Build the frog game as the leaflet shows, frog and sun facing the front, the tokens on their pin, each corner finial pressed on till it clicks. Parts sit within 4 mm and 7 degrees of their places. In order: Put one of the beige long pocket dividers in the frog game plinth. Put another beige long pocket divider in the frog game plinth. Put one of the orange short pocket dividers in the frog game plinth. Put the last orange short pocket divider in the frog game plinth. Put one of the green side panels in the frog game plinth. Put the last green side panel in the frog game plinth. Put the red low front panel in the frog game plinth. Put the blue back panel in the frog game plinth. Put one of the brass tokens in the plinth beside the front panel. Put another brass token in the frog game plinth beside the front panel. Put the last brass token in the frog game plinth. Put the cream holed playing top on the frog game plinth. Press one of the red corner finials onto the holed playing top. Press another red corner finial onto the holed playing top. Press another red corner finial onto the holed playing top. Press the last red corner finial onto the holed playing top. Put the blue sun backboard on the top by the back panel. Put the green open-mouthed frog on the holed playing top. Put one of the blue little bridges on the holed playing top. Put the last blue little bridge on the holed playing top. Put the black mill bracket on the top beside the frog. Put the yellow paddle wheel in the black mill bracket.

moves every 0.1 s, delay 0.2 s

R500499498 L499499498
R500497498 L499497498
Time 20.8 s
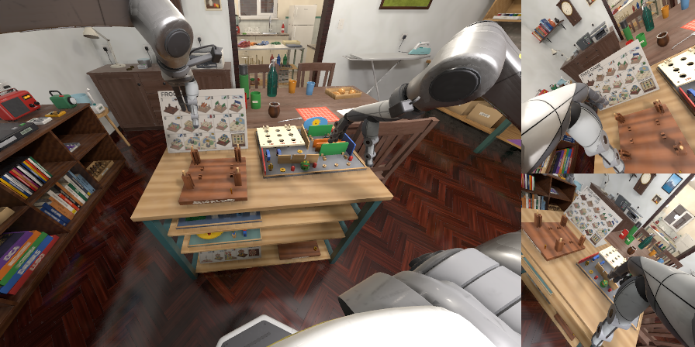C544 R561571348500600500459500591104t509490633i525612635m507613635r489613631e644556295 L452560377500600500541500409104t509510633i525388635m506387635r489387631e404504288 E477543

R499493499e500493501 L499493499e501496502
R499487499e500486500 L500487499e501489502
R499481498e500480500 L500482498e501483502
R500476498e500478500 L500477497e502480501
R500472498e499475502 L499472498e502479500
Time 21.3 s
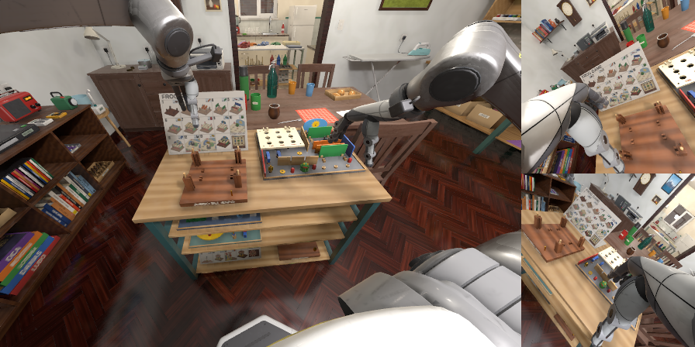C544 R561571348500600500459500591104t509490633i525612635m507613635r489613631e644557295 L452560377500600500541500409104t509510633i525388635m506387635r489387631e404505288 E477543

R499475498e499477502 L499474499e502481501
R499478499e500479501 L499478499e502482502
R500481499e500481500 L500482499e501483502
R500480498e500480500 L500480498e501482502
R499479498e500479500 L500479498e501481502
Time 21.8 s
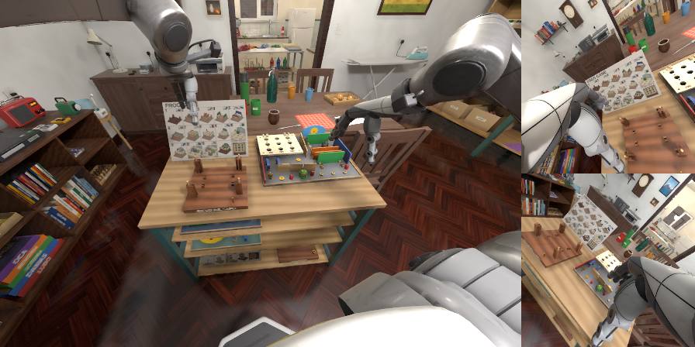C544 R561569348500600500459500591104t509490633i525612635m507613635r489613631e644556296 L452558377500600500541500409104t509510633i525388635m506387635r489387631e404504287 E477543

R499479498e500478500 L499478498e501480502
R499477498e500477500 L499477498e501479502
R500476498e500477500 L499476498e502479501
R500479499e500480500 L499480498e502482502
R499481499e500481501 L499481498e501483502
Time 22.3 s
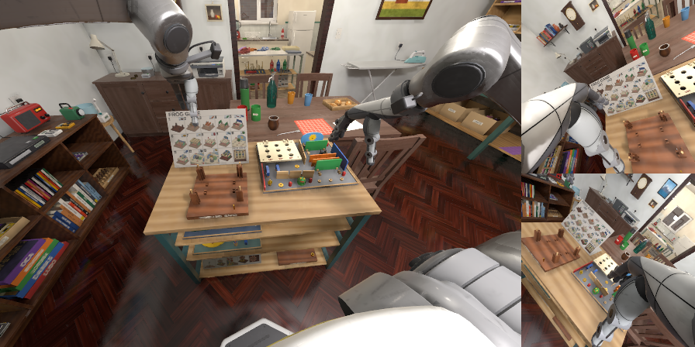C544 R561569348500600500459500591104t509490633i525612635m507613635r489613631e644556296 L452558377500600500541500409104t509510633i525388635m506387635r489387631e404505287 E477543

R499479499e500479501 L500479499e502481502
R499478498e500478500 L500478499e502481502
R500479498e500479500 L499479498e501482502
R500483498e500482499 L499483498e500483502
R499490498e501487499 L499490498e501488503
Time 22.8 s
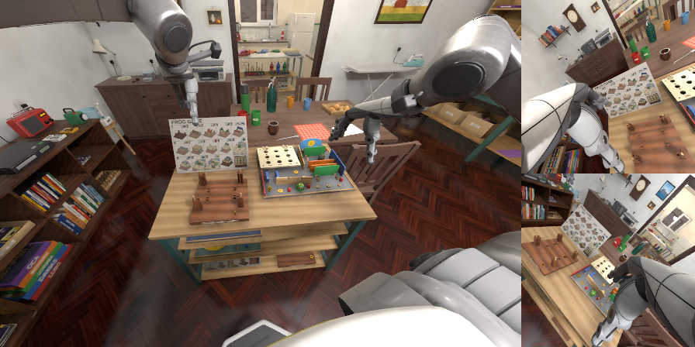C544 R561569348500600500459500591104t509490633i525612635m507613635r489613631e644556296 L452558377500600500541500409104t509510633i525388635m506387635r489387631e404505287 E477543

R499496498
hold
hold
hold
hold
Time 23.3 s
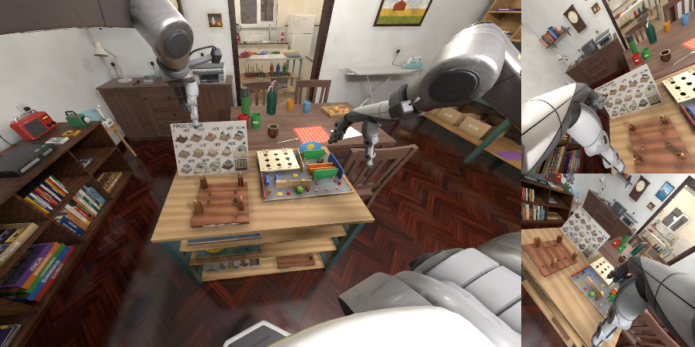C544 R561571348500600500459500591104t509490633i525612635m507613635r489613631e644556295 L452560377500600500541500409104t509510633i525388635m506387635r489387631e404504288 E477543

B500499501
L500498498 B500494507
B501485517
B502476529
B502467539
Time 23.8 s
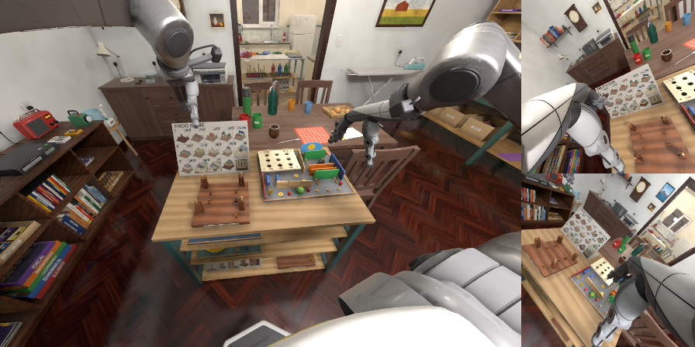C544 R561571348500600500459500591104t509490633i525612635m507613635r489613631e645556294 L452560377500600500541500409104t509510633i525388635m506387635r489387631e404504289 E477543

B503459548
B504452556
B505447562
B505445565
B505444567
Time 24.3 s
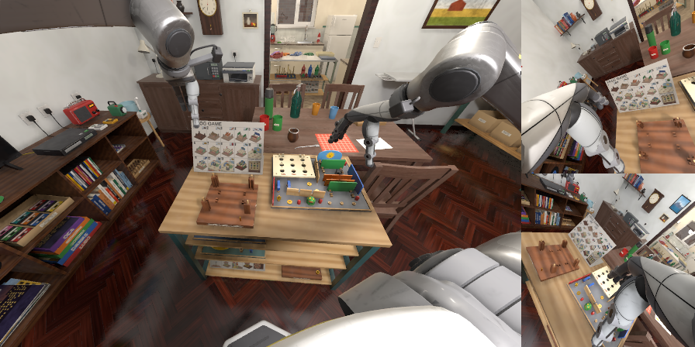C544 R561571348500600500459500591104t509490633i525612635m507613635r489613631e644556291 L452560377500600500541500409104t509510633i525388635m506387635r489387631e403504290 E477543

B505444566
B505446564
B504451559
B504457551
B503463542
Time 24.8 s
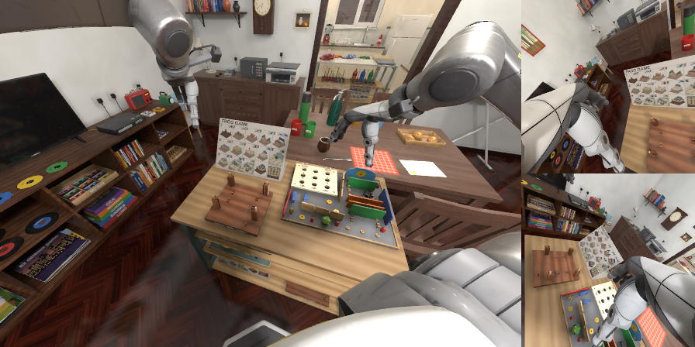C544 R561571348500600500459500591104t509490633i525612635m507613635r489613631e643556291 L452560377500600500541500409104t509510633i525388635m506387635r489387631e402504289 E477543

B502472533
B501482522
B500492510
hold
hold
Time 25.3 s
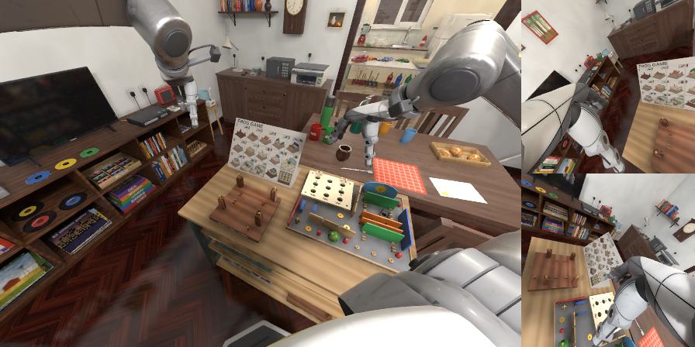C544 R561571348500600499459501591104t509490633i525612635m507613635r489613631e643555294 L451560376500600500541500409104t509510633i525388635m506387635r489387631e402504287 E477543

hold
hold
E499500
E486499
E462499
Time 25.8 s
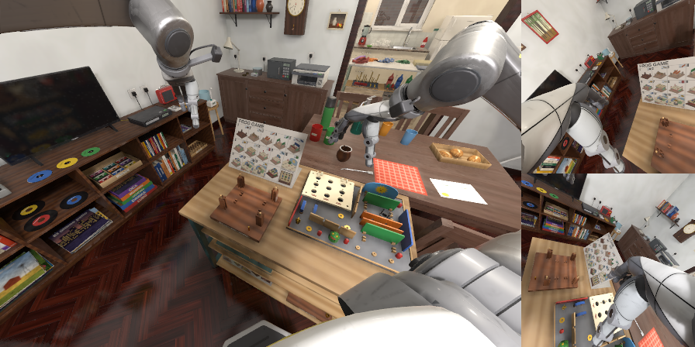C544 R561571348500600500459500591104t509490633i525612635m507613635r489613631e644556295 L452560377500600500541500409104t509510633i525388635m506387635r489387631e404504288 E477543

E438498
E429497
E443498
hold
L500499498
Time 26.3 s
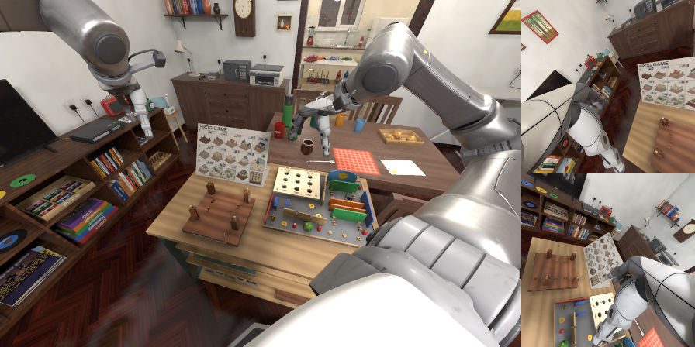C543 R531571359500600500438500579104t509490633i525612635m507613635r489613631e624556328 L418560360500600500562500422104t509510633i525388635m506387635r489387631e393504261 E463542

hold
hold
hold
hold
hold
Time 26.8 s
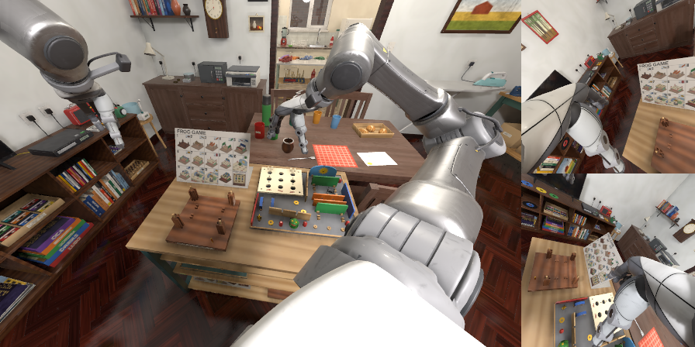C543 R520571360500600500432500573104t509490633i525612635m507613635r489613631e616556337 L408560352500600500568500427104t509510633i525388635m506387635r489387631e391504252 E458542

R500499498
Rr500489501
Rr499455493
Ri501500500r499437468
Rr500448443
Rr500477450
Rr501496474
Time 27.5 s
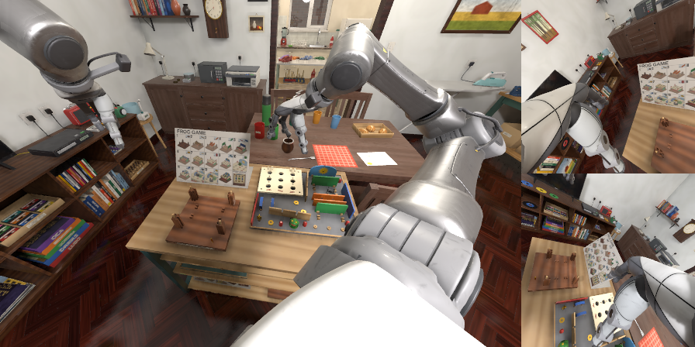C543 R520571360500600500432500573104t509490633i525612635m507613635r488555611e616556337 L408560352500600500568500427104t509510633i525388635m506387635r489387631e391504252 E458542

Rr501500493
Rr501500498
hold
R498499496498501502500
R494500492496502505500
R491501488493503509500e503506497
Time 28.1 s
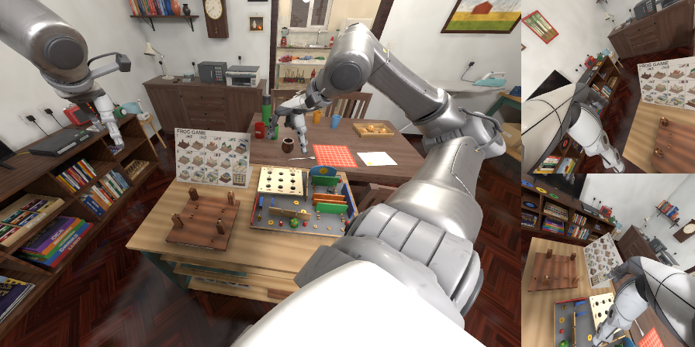C543 R520571360500600500432500573104t509490633i526612635m507613635r489543571e616556337 L408560352500600500568500427104t509510633i525388635m506387635r489387631e391504252 E458542

R488501485490504512500e503508496
R484499481486505515500e503513497
R482497477482507518500e503516496
R480494474477508521500e504520494
R479490472473510524500e504524492
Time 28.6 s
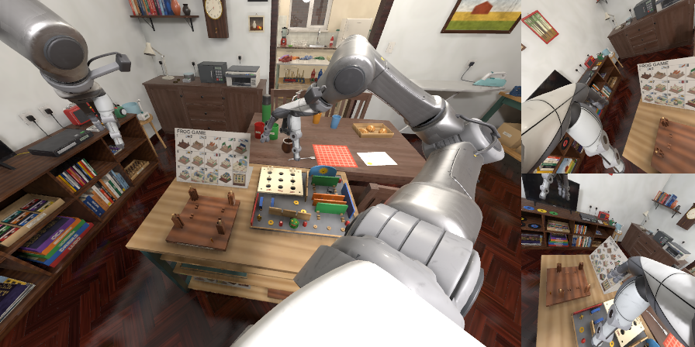C543 R514572353482597484437501578104t509490633i526612635m507613635r489543571e617560336 L408560352500600500568500427104t509510633i525388635m506387635r489387631e391504252 E458542

R480483471468512526500e505525489
R482477472463512527500e504527488
R485469475457513527500e505527487
R489463481452513528500e505528484
R495459488447513528500e504531482
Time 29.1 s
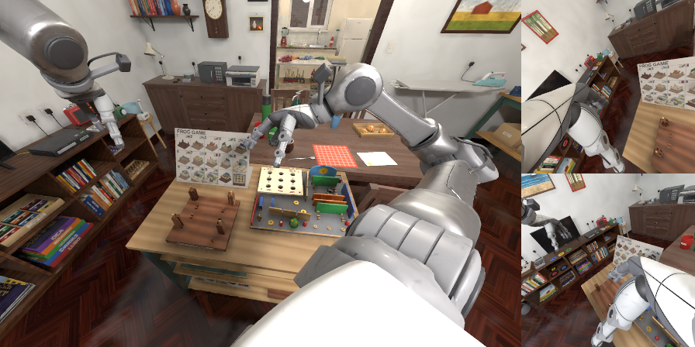C543 R501563337439560448449521583104t509490633i526612635m506613635r489543571e620572331 L408560352500600500568500427104t509510633i525388635m506387635r489387631e391504252 E458542

R502456498441513528500e503533480
R510456509437511529500e503534477
R519460520433509529500e502535474
R527468531430506530500
R532475544428505533500
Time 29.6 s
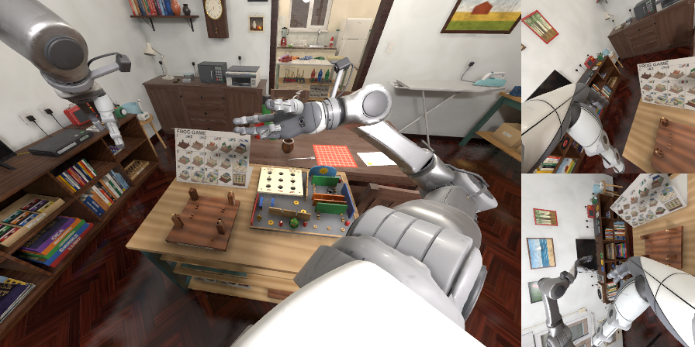C543 R499537335419463455443568546104t509490633i526612635m506613635r489543571e622587321 L408560352500600500568500427104t509510633i525388635m506387635r489387631e391504252 E458542

R535484558430504538500
R536494568435505542500
R533506568443505542500
R528518563447504542500e467539509
R522529555451503542500e466534511
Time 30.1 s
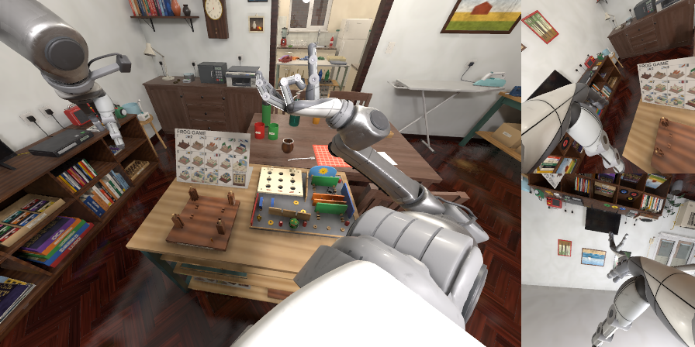C543 R515523362456420541410538478104t509490633i526612635m506613635r489543571e619604311 L408560353500600500568500427104t509510633i525388635m506387635r489387631e390504253 E458542

R516537547453502542500e465530512
R510546542455502541500e464527513
R508557540456505538500e465524512
R512569542457510535500e466521509
R515579540457514530500e469518507
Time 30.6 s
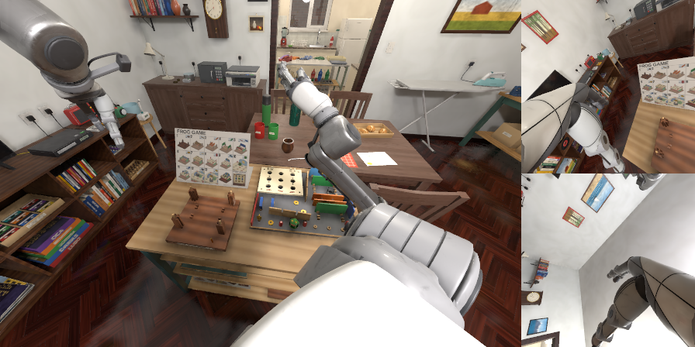C543 R530543399503487599421439495104t509490633i526612635m506613635r489543571e602622316 L408560352500600500568500427104t509510633i525388635m506387635r489387631e391504252 E458542

R514585532458515526500e471515507
R509585520460516523500e472514506
R503579508464517520500e472512507
R498572498466516517500e473510507
R494564491469515514500e474508507
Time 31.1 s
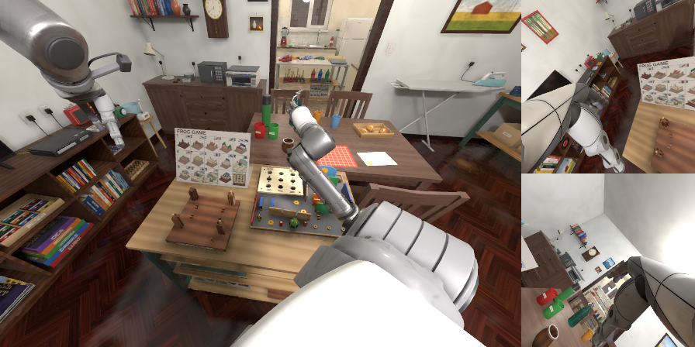C543 R537589417510565575469430565104t509490633i526612635m506613635r489543571e586632317 L408560352500600500568500427104t509510633i525388635m506387635r489387631e391504252 E458542

R492556487472514511500e476506506
R492547485475512508500e479505506
R492538483478510506500e481504506
R492530483482509504500e484503505
R493523485485508503500e487502505
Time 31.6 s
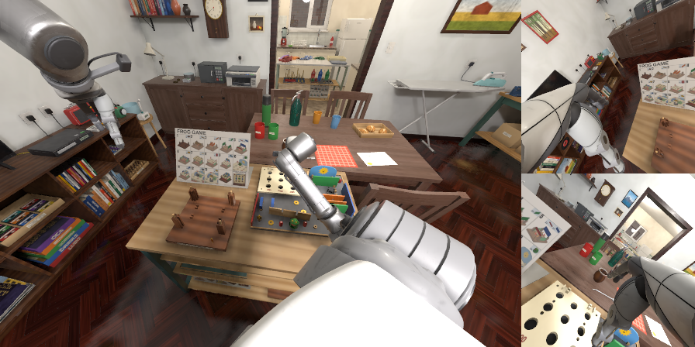C543 R534625412504596527504473596104t509490633i526612635m506613635r489543571e574637319 L408560352500600500568500427104t509510633i525388635m506387635r489387631e391504252 E458542

R494516488489506502500e489501504
R496510491492504501500e492501503
R498505494
R499501497498500500500
hold
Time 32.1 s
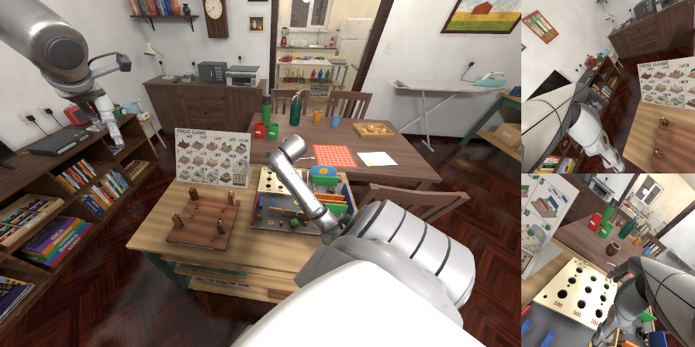C543 R530638404500600501518499598104t509490633i526612635m506613635r489543571e568638320 L408560352500600500568500427104t509510633i525388635m506387635r489387631e391504252 E458542

hold
hold
hold
R500497498
hold
R499498498
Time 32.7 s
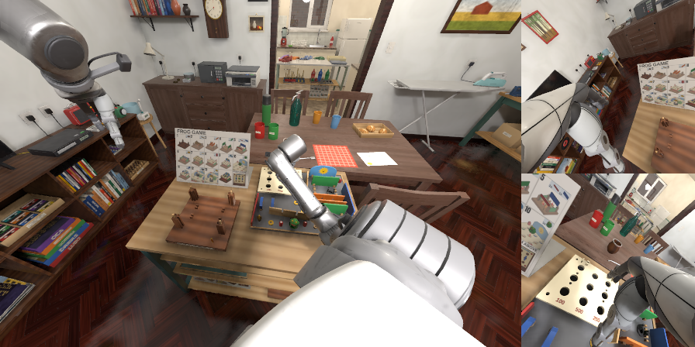C543 R530638403500600499518501598104t509490633i526612635m506613635r489543571e567638320 L408560352500600500568500427104t509510633i525388635m506387635r489387631e391504252 E458542

hold
hold
hold
R501494493t501505501i500496501m500496500 L497499487
R503492485t501509501i500492501m500493500 L494499473500499500500
R504502471t502511500i500490500m500490500 L491499460500498500500
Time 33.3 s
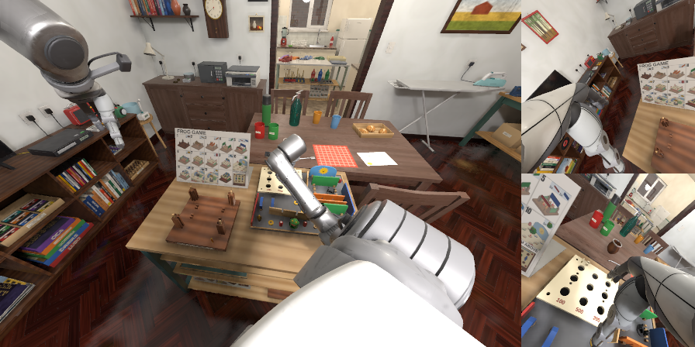C543 R530638403500600500518500598104t509490633i526612635m506613635r489543571e567638320 L408560352500600500568500427104t509510633i525388635m506387635r489387631e391504252 E458542

R505514460t502510500i500490499m500490500 L489498452500497500500
R506524454t502509500i500491499m500490500 L487498448500497500500
R507529452500501500500t502509500i500491500m500490500 L487499447499497500500
R507531457t502510500i500490500m500489500e515510448 L487500446499497500500
R505531465t502511500i500489500m500489500e513506454 L487499446499497499500
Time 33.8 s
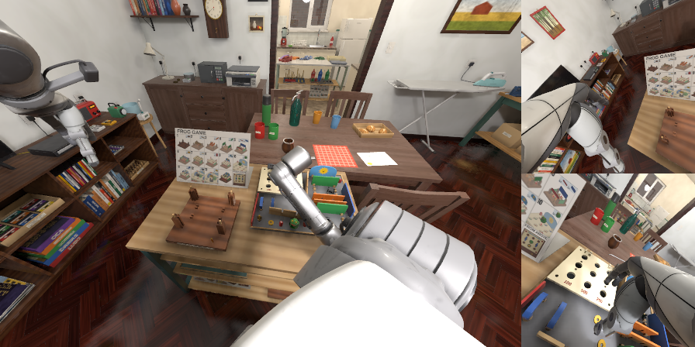C543 R532642387500600500518500598077t511505634i526597635m506599635r489543571e571644306 L403560332500600501571501429104t509510633i525388635m506387635r489387631e382500235 E458542

R503529476t502510500i500489500m500489500e508504464 L487499446499497499500
R502525485t502509500i500489500m500489500 L486499446499497500500
R501518492t501509500i500489500m500489500 L486499446498497500500
R500512496t501509500i500489500m500489500 L487500446498497500500e494503448
R500506498t501509500i500495500m500495500 L487500446499497500500e497505446
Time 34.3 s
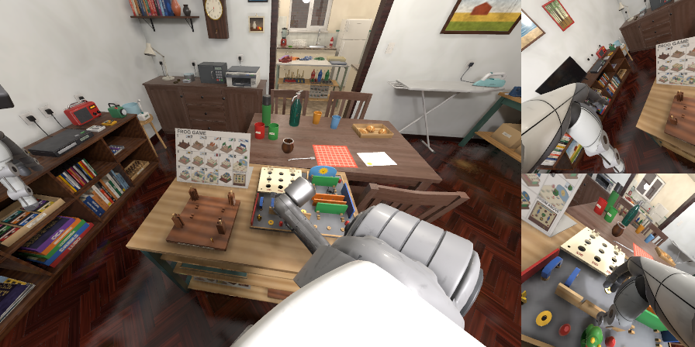C543 R535659372500600500519500598045t514520634i526580635m506581635r489543571e577647283 L396560304500600501575501434104t509510633i525388635m506387635r489387631e374500209 E458542

Rt500502500i500495500m500495500 L487499445499497500500e499508444
Rt500503500m500497500 L488499445e503511443
Ri500499500m500498500 L488499446499498500500
Rt501514496i499494498m500494497r500500498 L487499446499497500500
R501499500t500501500i500499500m500499500r500501500 L487499446499497499500
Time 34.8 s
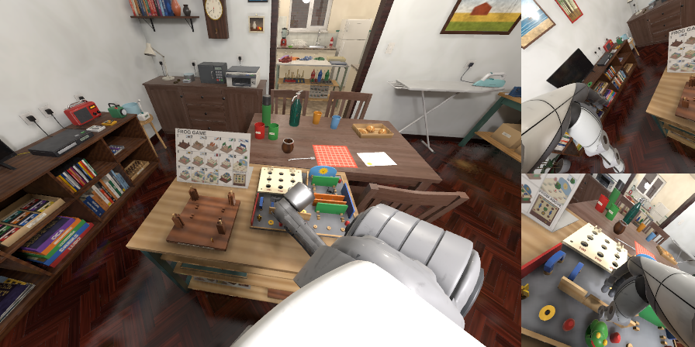C543 R535662371500600500519500598025t515529634i526570635m506571635r489543571e578647281 L390560277500600501578501437104t509510633i525388635m506387635r489387631e373503178 E458542

Rt500503500i500498500m500498500r500501500 L487499446498497499500
Rt500509498i499495499m500495499r500500498 L487499446499497500500
Rt499498500i500501500m500501500r500499501 L488499447499497500500
Rt499495501i500504501 L488499447499497500500
Rr500500502 L488499448499497500500
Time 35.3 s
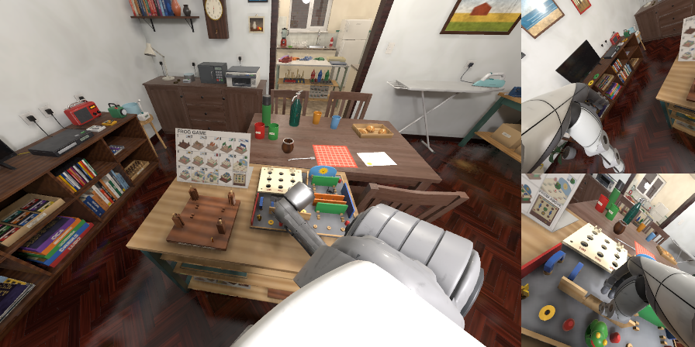C543 R535662371500600500519500598012t517538633i525565635m506566634r489544570e578647281 L382560245500600501581500442104t509510633i525388635m506387635r489387631e383516145 E458542

L489499450499497500500e534532459
L491499460499497500500
L494500471
L497499485
L500499495
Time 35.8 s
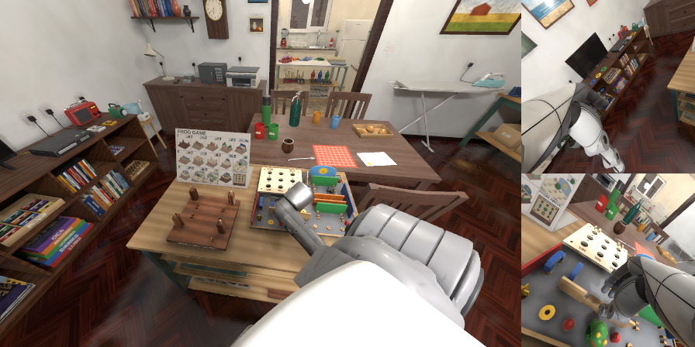C543 R535662371500600500519500598019t516533634i525569636m506568635r489543572e577647282 L376560219500600501584500446104t509510633i525388635m506387635r489387631e401533122 E458542

hold
hold
hold
hold
R502500500 L502498499
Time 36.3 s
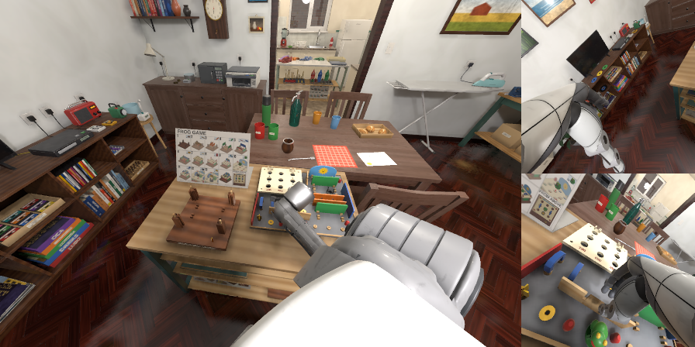C543 R535662371500600500519500598020t516533634i525569636m506568635r489543572e577647282 L375560215501600500585499447104t509510633i525388635m506387635r489387631e404535118 E458542

R502501500 L503497499
hold
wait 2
R502504500
R502509499
R502512499
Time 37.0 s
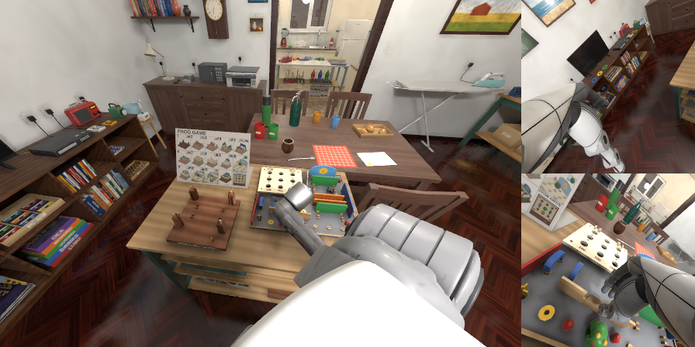C543 R535662371500600500519500598020t516533634i525569636m506568635r489543572e577647282 L375560215500600500585499447104t509510633i525388635m506387635r489387631e404535119 E458542

R501512500
R501511500
R501510500
R501507499
R501504499
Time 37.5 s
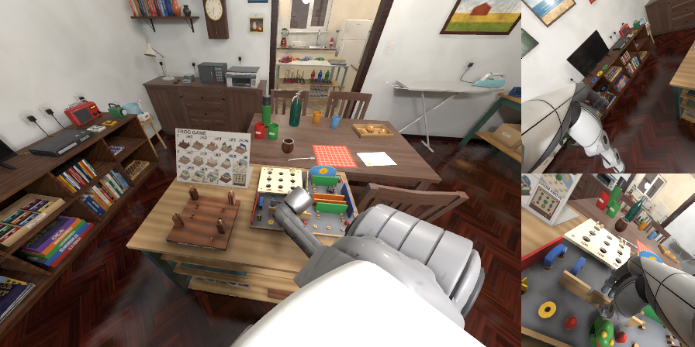C543 R535668372500600500519500598020t516533634i525569636m506568635r489543572e578648279 L375560215500600500585499447104t509510633i525388635m506387635r489387631e404535119 E458542

hold
hold
hold
Rt500503501i500496500m500498501
Rt501504501i500495500m500496501
Rt501505500i500494500m500496500
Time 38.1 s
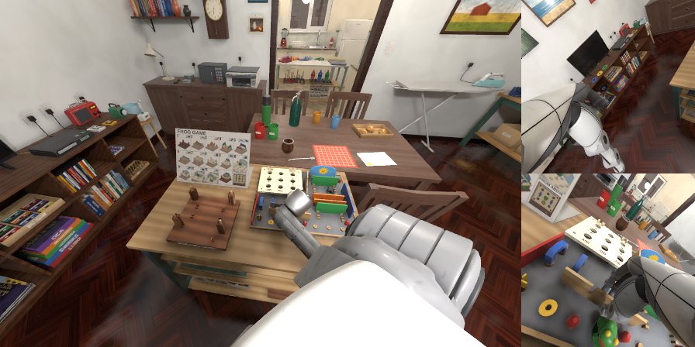C543 R535670371500600500519500598020t516533634i525569636m506568635r489543572e578648277 L375560215501600500585499447104t509510633i525388635m506387635r489387631e404535119 E458542

Rt501506500i500494500m500494500
R501500500t501506500i500494500m500495500
Rt501505500i500494500m500495500
Rt500502500i500497500m500494500
Rt500502499i500497499m500497499
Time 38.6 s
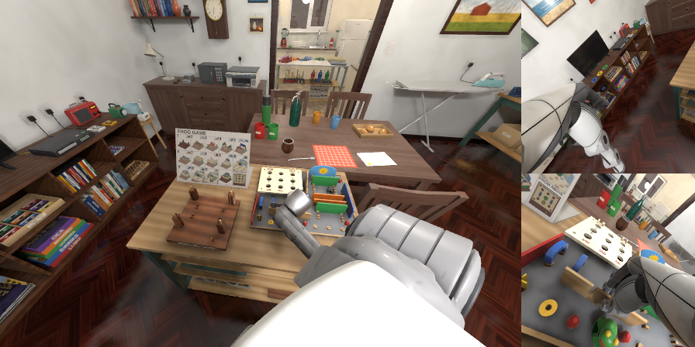C543 R535670371500600500519500598004t517540635i526560636m506561636r489543572e578648277 L375560215501600500585499447104t509510633i525388635m506387635r489387631e404535119 E458542

Rt501509497i499495498m500498498r500500499
Rt502515495i499494497m500497497r500500497
Rt502518494i498492497m500494497
Rt502516494r500500497
Rt502516495r500500497
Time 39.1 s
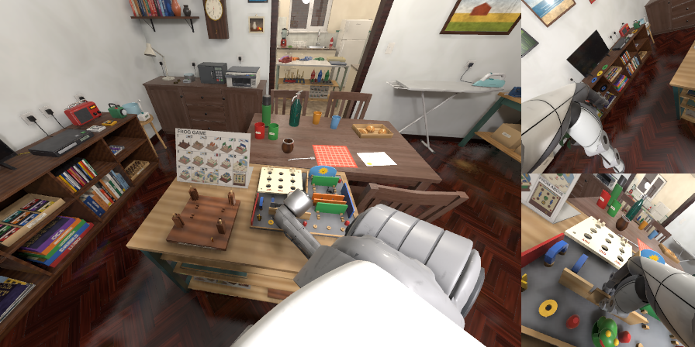C543 R535670371500600500519500598002t517541635i526558636m507560635r489543570e578648277 L375560215501600500585499447104t509510633i525388635m506387635r489387631e404535119 E458542

Rt502515495r500500497
Rt501515495r500500497
Rt502515495r500501497
Rt502515495r500501497
Rr499498501
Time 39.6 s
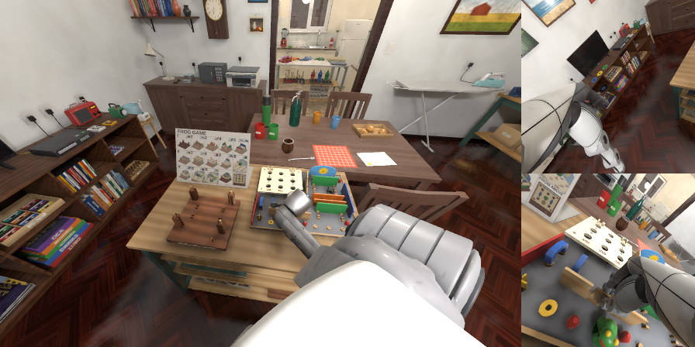C543 R535670371500600500519500598001t517542635i526559636m507560636r489544565e578648277 L375560215501600500585499447104t509510633i525388635m506387635r489387631e404535119 E458542

Rr499499501
Rr500499502
Rr500499501
hold
Rr500499501
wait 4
R501496500
R501492500
R502487500
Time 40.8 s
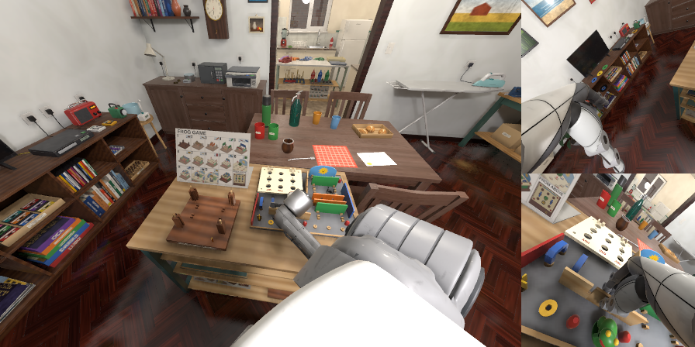C543 R535670371500600500519500598001t517542635i526559636m507560636r489541566e578648277 L375560215501600500585499447104t509510633i525388635m506387635r489387631e404535119 E458542

R501483499
R501485499
R501490500
hold
hold
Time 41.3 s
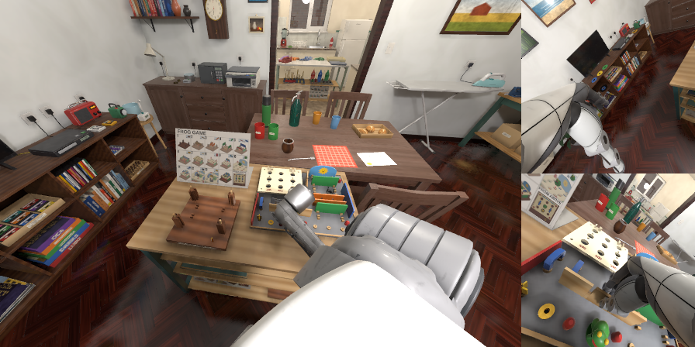C543 R536663371500600500519500598001t517542635i526559636m507560636r489541566e577648280 L375560215501600500585499447104t509510633i525388635m506387635r489387631e404535119 E458542

hold
R499490501500499500500e503498508
R497480502500496500500
R491474505500490500500
R484472508500484500500
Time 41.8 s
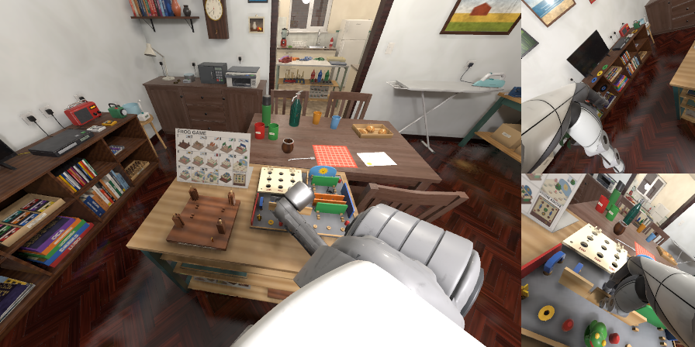C543 R535660372500600500518500598001t517542635i526559636m507560636r489541566e578647282 L375560215501600500585499447104t509510633i525388635m506387635r489387631e404535119 E458542

R477473511500479500500
R473476513500476501500
R472480513501475501500
R472483511501475501500
R471486510500475501500
